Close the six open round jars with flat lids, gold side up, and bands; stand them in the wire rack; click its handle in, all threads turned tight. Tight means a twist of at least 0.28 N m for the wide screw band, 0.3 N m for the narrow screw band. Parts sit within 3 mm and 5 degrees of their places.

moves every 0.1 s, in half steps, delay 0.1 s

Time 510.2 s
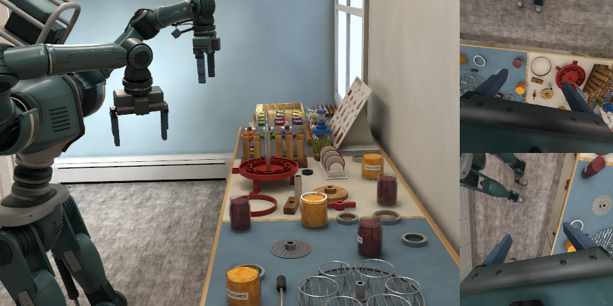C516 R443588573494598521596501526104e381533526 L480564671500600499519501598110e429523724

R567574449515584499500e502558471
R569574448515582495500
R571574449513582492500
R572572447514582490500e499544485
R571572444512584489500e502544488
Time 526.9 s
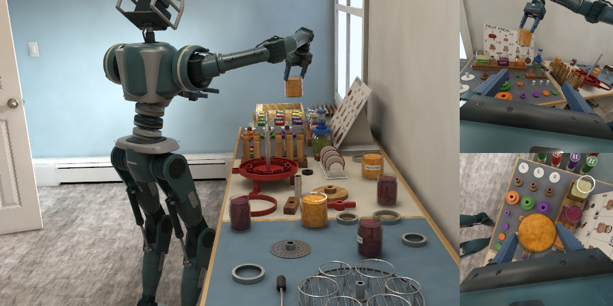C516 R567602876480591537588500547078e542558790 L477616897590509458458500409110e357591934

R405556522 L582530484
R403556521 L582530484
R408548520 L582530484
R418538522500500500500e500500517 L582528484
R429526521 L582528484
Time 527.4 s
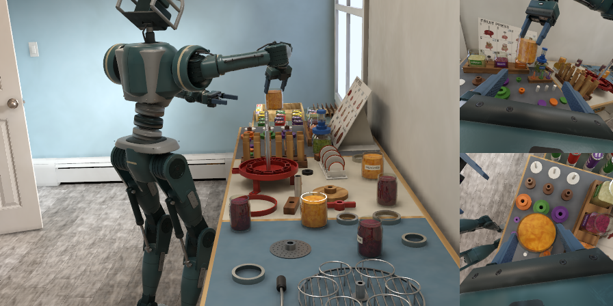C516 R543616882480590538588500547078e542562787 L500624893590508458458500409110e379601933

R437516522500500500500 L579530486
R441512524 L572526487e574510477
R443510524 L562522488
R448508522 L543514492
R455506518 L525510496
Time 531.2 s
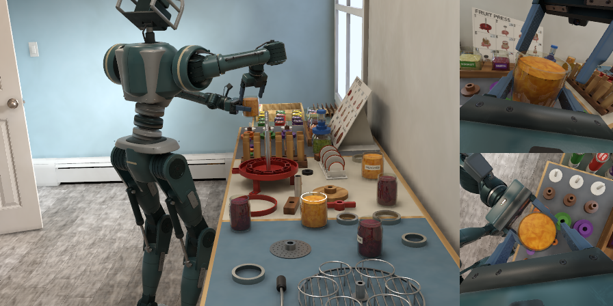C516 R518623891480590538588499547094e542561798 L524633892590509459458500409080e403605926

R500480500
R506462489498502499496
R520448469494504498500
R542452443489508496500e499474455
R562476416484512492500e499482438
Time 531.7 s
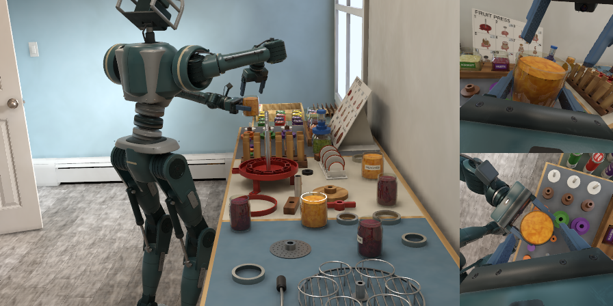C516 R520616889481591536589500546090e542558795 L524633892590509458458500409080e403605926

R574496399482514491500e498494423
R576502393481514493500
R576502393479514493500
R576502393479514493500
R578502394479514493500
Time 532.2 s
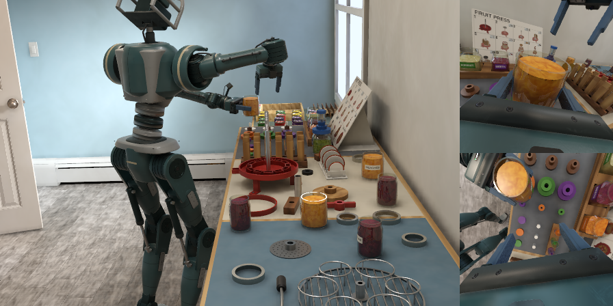C516 R539613863491597523594500535090e541557776 L524633891590509458458500409080e404605926

R578502394479514493500
R576502393479514495500
R577502391479516495500
R576506393479516495500e486510461
R575512395479514495500e488510468
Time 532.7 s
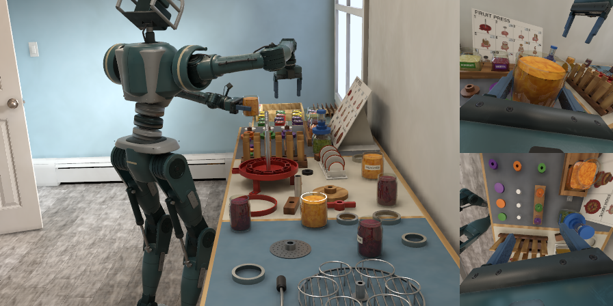C516 R559614835499600506598500522090e537562761 L524633891590509458458500409080e404605926

R573526396480514497500e490510475
R570542399480514497500
R567558407482512498500
R559572417482512498500
R552586425484512497500
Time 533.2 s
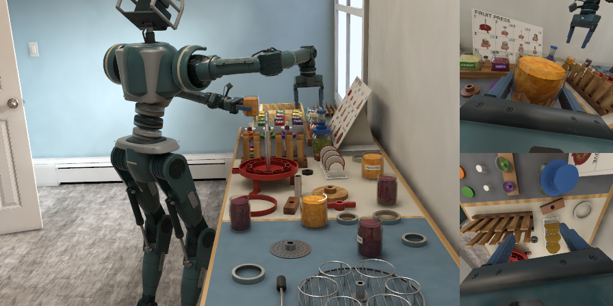C516 R578622809500599488600501509090e534565754 L524633891590509458458500409080e404605926

R547596434486508497500
R542594443490506499500
R533584454492506499500
R525566466492506497500
R516544478
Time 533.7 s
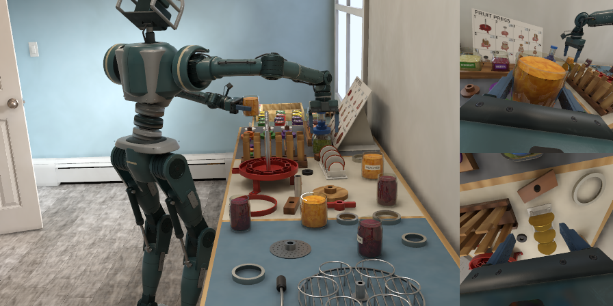C516 R590646792499597476600501501090e536569758 L524633891590509458458500409080e403605926

R508522488498502499500
R502508494
hold
hold
hold
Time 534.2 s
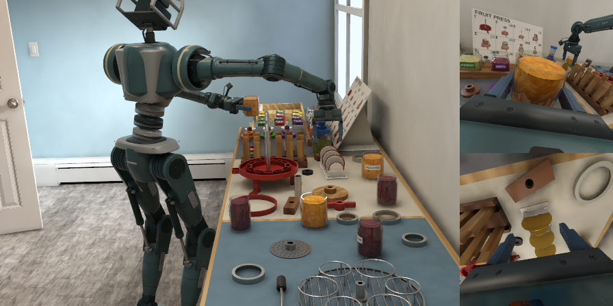C516 R592652788500597474600500499090e537570760 L524633891590509458458500409080e404605926

hold
R500508500
R502518501
R502534501500498500500
R502546501
R502546501
R501536503
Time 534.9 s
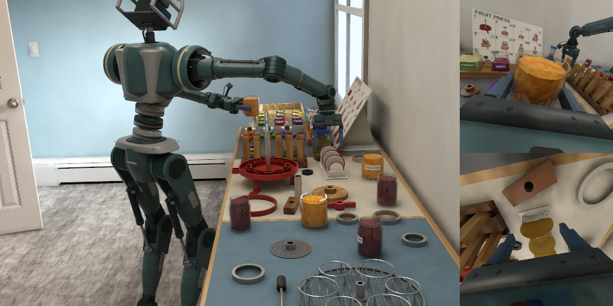C516 R592659788500597474600500500090e538572763 L524633891590509458458500409080e404605926

R500526500
R500520500
R500512500
R500506500
hold
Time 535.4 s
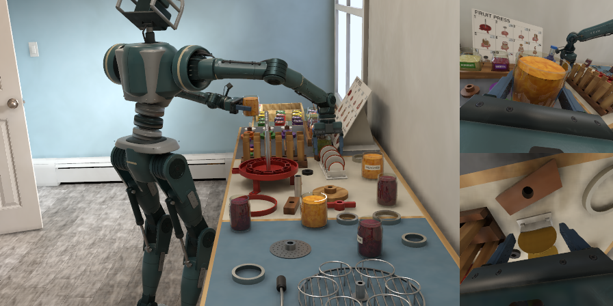C516 R593666789500597474600500500090e539575766 L524633891590509458458500409080e404605926

hold
R500500500501500498484
hold
hold
hold
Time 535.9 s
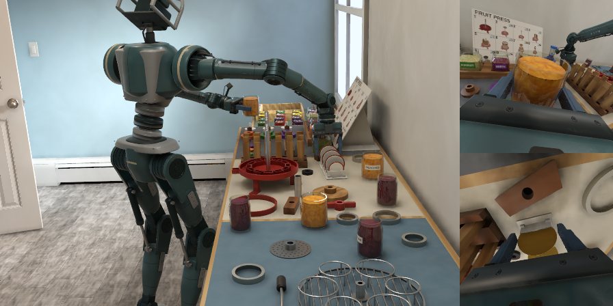C516 R593666789500597474600499500078e539575766 L524633891590509458458500409080e404605926

hold
R498500499500500500495
hold
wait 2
R500486500
R500470500
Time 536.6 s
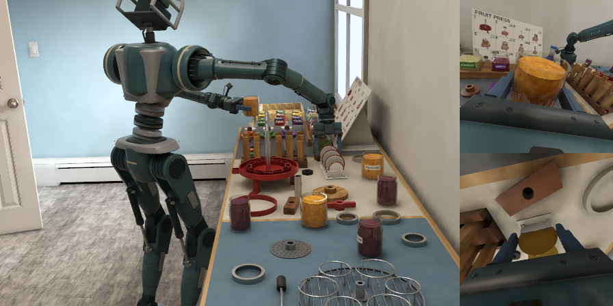C516 R592666789500597474600500500077e539575766 L524633891590509458458500409080e404605926

R500448500
R497430503502498501500
R490418511506496502500
R481414525512494502500
R469406544521492501500
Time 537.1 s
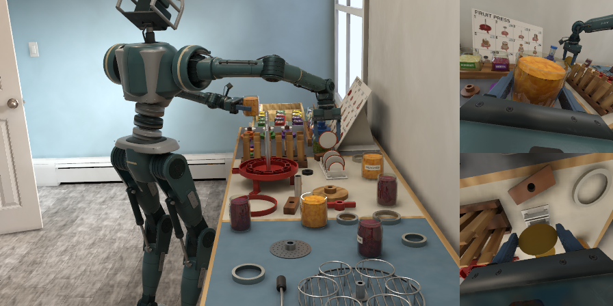C516 R591650791501597478600500502077e537571759 L524633891590509458458500409080e404605926

R460398560529490502500
R451396572535486504500
R447402579538484505500
R440418591544482507500
R432432601549480511500
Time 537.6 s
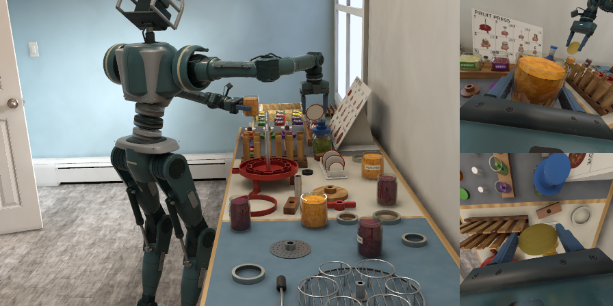C516 R580623808500600507599499513077e531569748 L524633891590509458458500409080e404605926

R425450609555478513500
R419464614557478514500
R416478617557478518500
R415486621557478520500
R416490619558478523500
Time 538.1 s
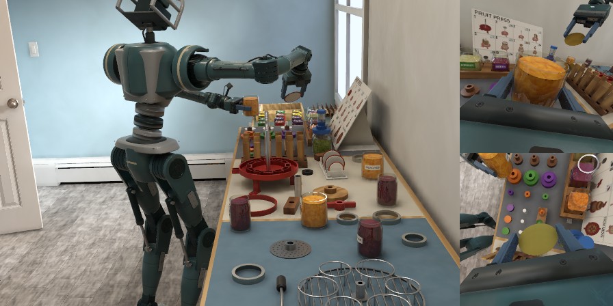C516 R559613838482584551594500533077e530570746 L524633891590509458458500409080e404605926

R414490616557476524500e519494530
R413490614556476528500e526492547 Le500496500
R416492612551478529500e531498562
R426496601544484524500e532508566
R435502587533488520500
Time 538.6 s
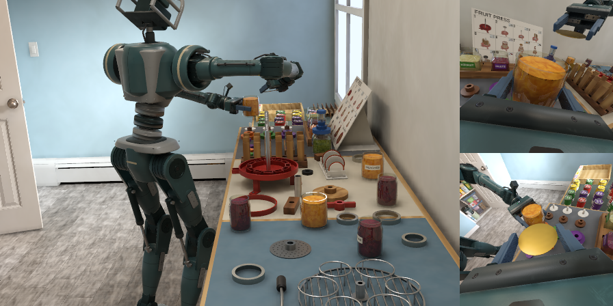C516 R536610868452544576585500553077e535569756 L524633891590509458458500409080e404605926

R447508572523492514500
R457516561514494509500
R462520552
R464520549501500503500
R468520544
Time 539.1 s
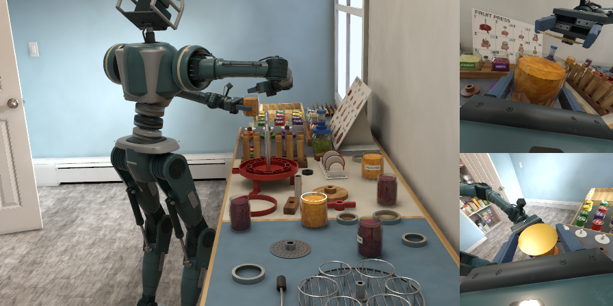C516 R524613885444527578581500558077e541573771 L524633891590509458458500409080e404604926

R471518539
R480514527
R488508515
R495504507
hold
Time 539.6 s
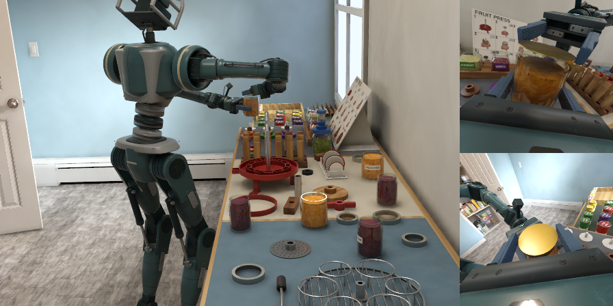C516 R518616893444527579582500558077e542576779 L524633891590509458458500409080e404604926

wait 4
R498500499
R496504499
R496506501
R496508501
R497508501
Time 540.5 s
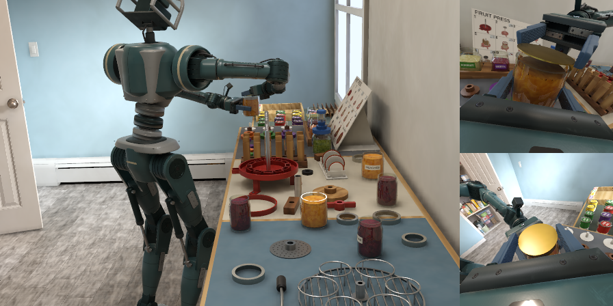C516 R517617893444527578582500558077e542577779 L524633891590509458458500409080e404604926

R498506499
hold
R500502500
hold
hold
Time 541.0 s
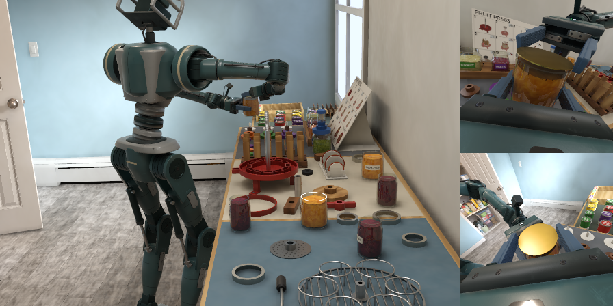C516 R517618893444527579582500558077e542578780 L524633891590509458458500409080e404604926

hold
R498500499500500500513
hold
hold
hold
hold
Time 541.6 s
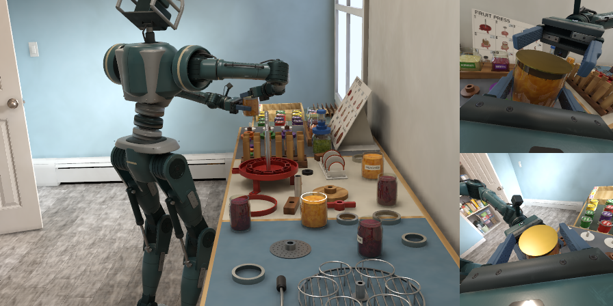C516 R517619893444527579582500558090e542578780 L524633891590509458458500409080e404604926

hold
R505486491
R514474479499498497514
R527468454490492492500e499456468
R541472427479486482500
R552486402466478471500
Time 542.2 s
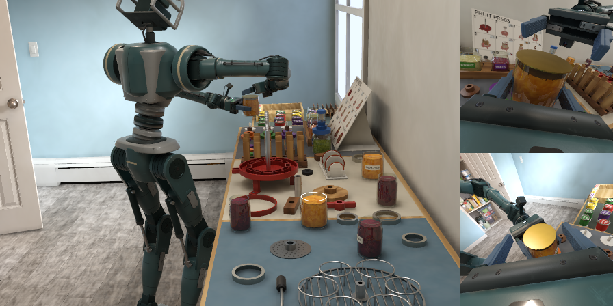C516 R521614886443533575579500561104e542573776 L524633891590509458458500409080e404604926

R560504383456472461500 L498498499
R566510375455468454500 L487498502
R569510372455466452500 L471498505
R571510372459468449500e487474470 L446498508
R573508373462468446500 L429498509
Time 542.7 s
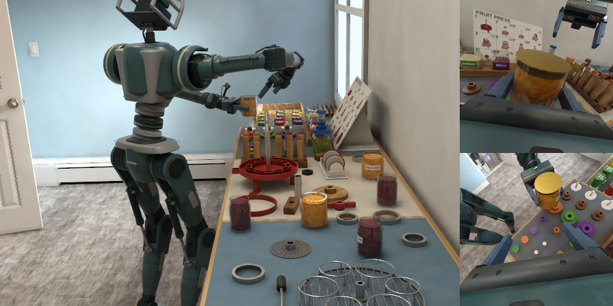C516 R538614855448576540561499580104e539563765 L520633892590509458458500409080e401605927

R573506373465466443500 L418498511
R574504374468466442500 L416496510
R570502387473470446500 L415496512
R561500405478476454500 L416496510
R545500433486482467500 L416498510498500499500
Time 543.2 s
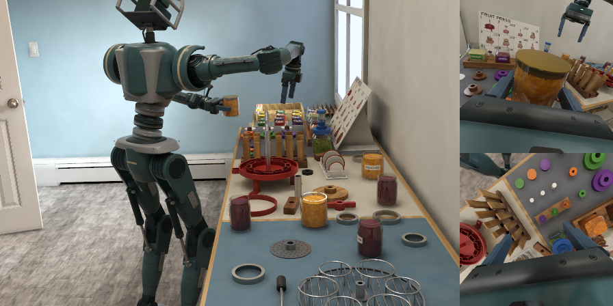C516 R557615824487599506536499593104e534563754 L498633895591510459458501409080e380605931

R527500459491488478500 L415498512
R513500481 L415500512e420478497
R505500493498498495500 L418498511e425472497
R501500498 L425498509e434474494
L438498508e446480491
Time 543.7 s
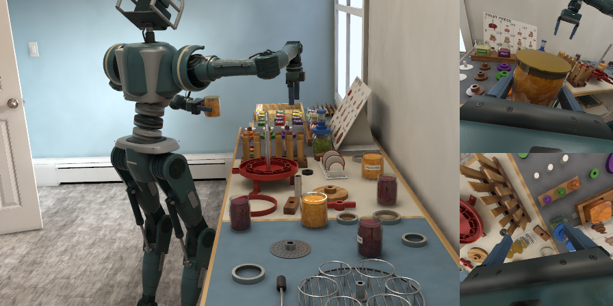C516 R562615817500600500529500596104e531566748 L475633899591509459459500409080e359600931

L458498504e462486493
L474498501e479490495
Le490494499
L496498501
hold
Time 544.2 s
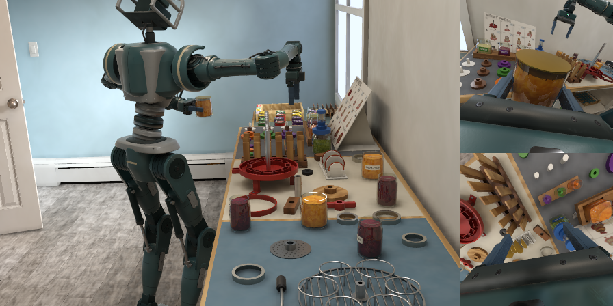C516 R562615816501600500529500596104e531566748 L467633900591509459458500409080e350596930

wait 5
L501496498
hold
hold
hold
B499499500
B496497499
B491494499
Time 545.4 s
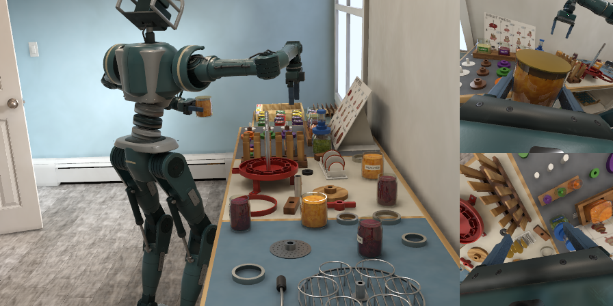C516 R562615816500600500529500596104e531567748 L467633899591509459458500409080e350596930

B486491498
B482488497
B477485496
B473482496
B469479496
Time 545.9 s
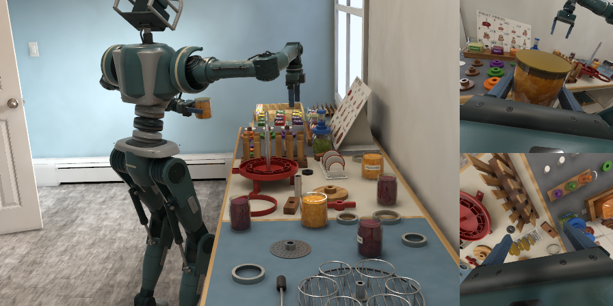C516 R561615804500600500530500595104e530567738 L467633888590509458457500410080e350596921

B465476495
B461473494
B458471493
B455470493
B452468493
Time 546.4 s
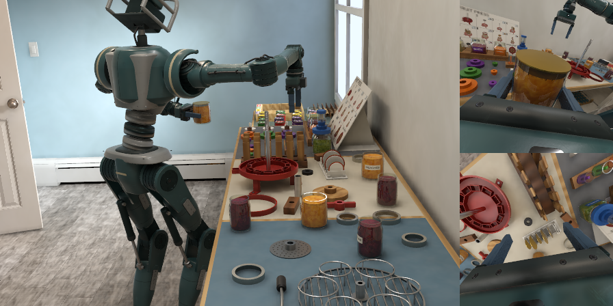C516 R558615776500600500532500595104e526567712 L466633862589509456455500410080e350596899

B449466492
B446464492
B444463492
B443462492
B442461491
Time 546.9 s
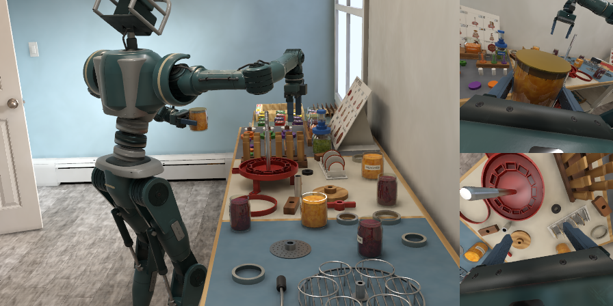C516 R553615738500600500535500594104e519567676 L464633827588509453453500412080e349596868

B441461491
B441461491
B441460491
B441460491
L500498500 B441461491
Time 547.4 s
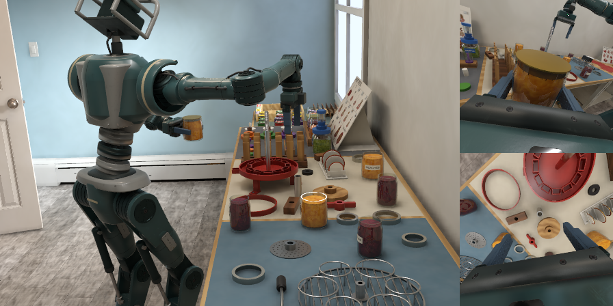C516 R547615696500600500538500592104e511567635 L460633788586509450450500413080e346596832

B442462491
B444462491
B446463492
B448465492
B450467492
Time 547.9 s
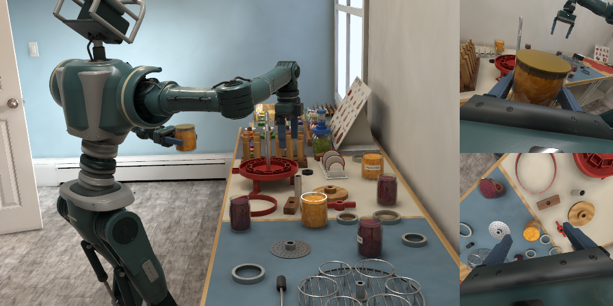C516 R539615656500600500541500591104e501567595 L456633750585509447447500415080e343596798

B452468493
B455470493
B459472494
B463475494
B467478495
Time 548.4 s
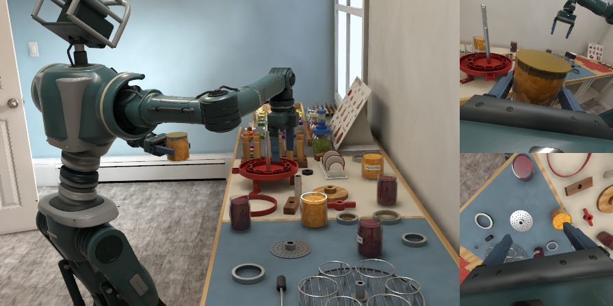C516 R532615623500600500543500590104e492567563 L451633720583509445445500416080e340596770

B471480495
B475483496
B479486497
B483489498
B488492498
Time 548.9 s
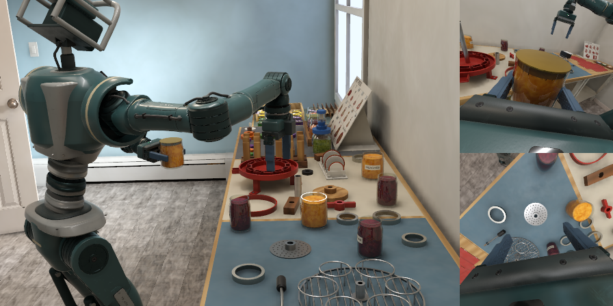C516 R527615605500600500545500589104e486567544 L448633703582509444444500417080e337596753

B493495499
hold
hold
hold
hold
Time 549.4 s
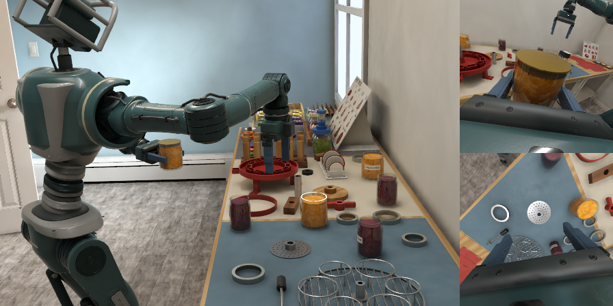C516 R527615602500600500545500589104e485567540 L447633700582509444444500417080e336596749

hold
R493512489 L512500496
R486528478 L527500490
R474554459 L550498479
R467572444 L567496473
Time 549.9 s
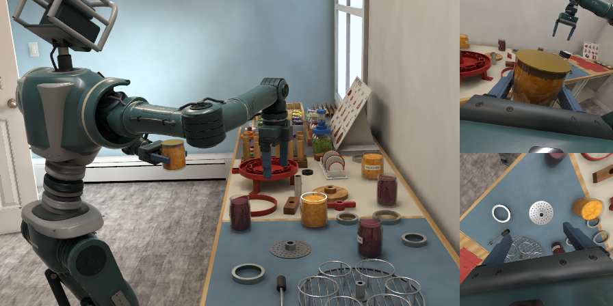C516 R525619599501600500545500589104e483569538 L451633699582509444444500417080e339598749

R459584435 L578496470
R458586434 L580498471
R458588434e432546459 L580498471
R458586434e427542461 L578498470
R458586434e433522468 L580498471
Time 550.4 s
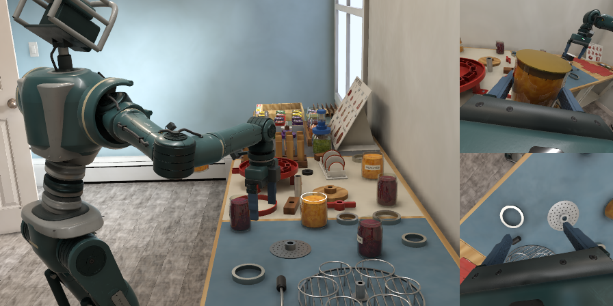C516 R514641582501600500545500589104e467581526 L472633691582509444443500418080e358604747

R458584434 L580498471
R463574442 L580498471
R470560453 L578498472
R480542467 L570496476
R488526481 L558498480
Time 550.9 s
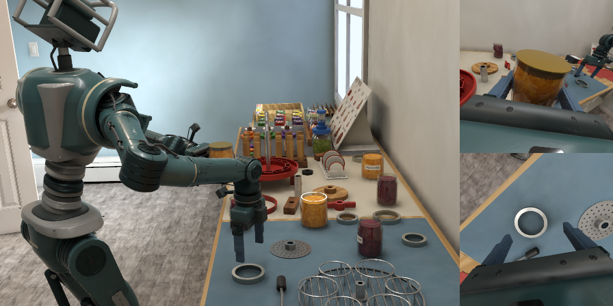C516 R504661567500600500545500589104e452585519 L493633683582509444443500418080e379607741

R494510492 L541498485
L524498492
L510498497
hold
hold
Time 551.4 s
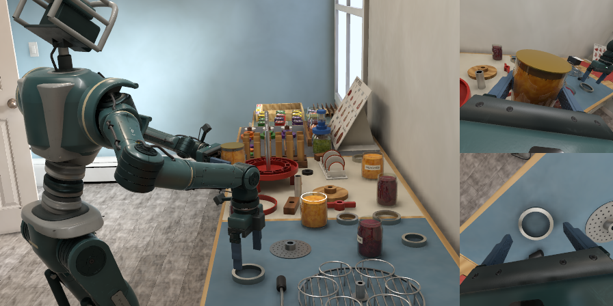C516 R503663566500600500545500589104e450585518 L501633680582509444444500417080e388607736

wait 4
L499496502e503490503
Re497508501
hold
hold
hold
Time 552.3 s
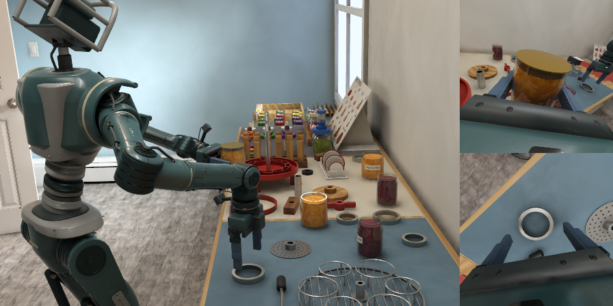C516 R503663566500600500545500589104e449586518 L501633680582509444444500417080e389606736

R500512500e512488502
R501526498e522476504
R499538497e530472506
R499540497e531476509
R499536497e530482511
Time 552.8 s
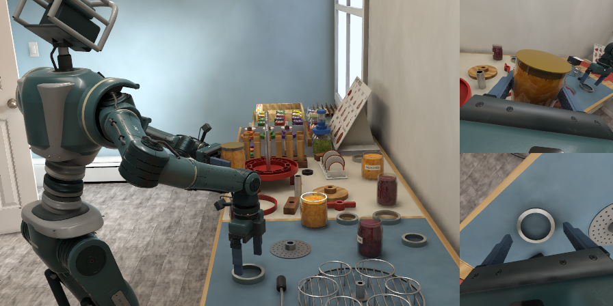C516 R503668565500600500545500589104e453581519 L501633680582509444444500417080e389606736

R500528500e525486509
R500520500e519488507
R500510500e511492504
R500504500e508494503
hold
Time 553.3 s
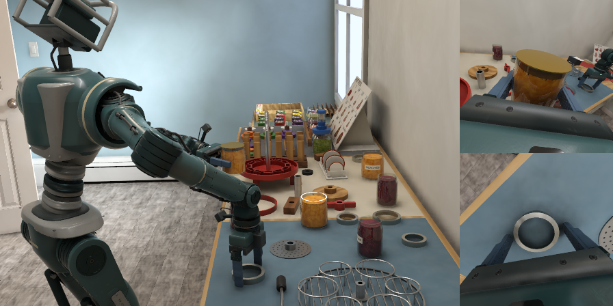C516 R503675565500600500545500589104e459578521 L501633680582509444444500417080e389606736

hold
R500500500500500500460
R498500499500500500460
R500500500500500500460
R500498500500500500460
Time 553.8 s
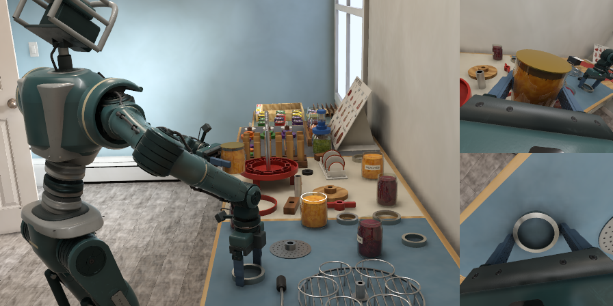C516 R503675565500600500545500589089e460577521 L501633680582509444444500417080e389606736

R500498500500500500490
R498500499500500500490
R498498499500500500490
R498484499
R499466504500498500500e491486495
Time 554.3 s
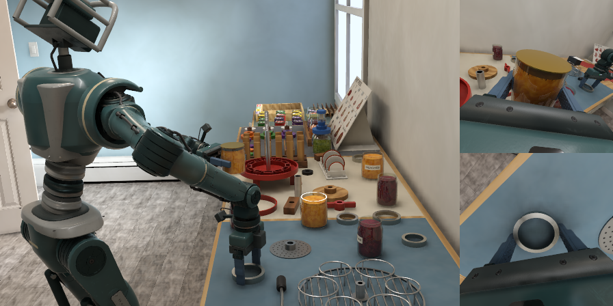C516 R503674565500600500545500589083e460577521 L501633680582509444444500417080e389606736

R497444527500490500500e493486495
R496428554500478500500e504492501
R496422583500466500500e524498511
R493426604500458500500e549498524
R492430612500454500500
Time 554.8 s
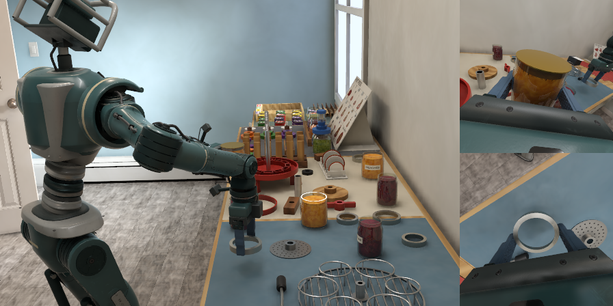C516 R502657578501600500527500596083e460575521 L501633680582509444444500417080e389606736

R492430612499452502500
R492428612499452502500
R492428612500454500500
R492430612500454500500
R492430612502454501500
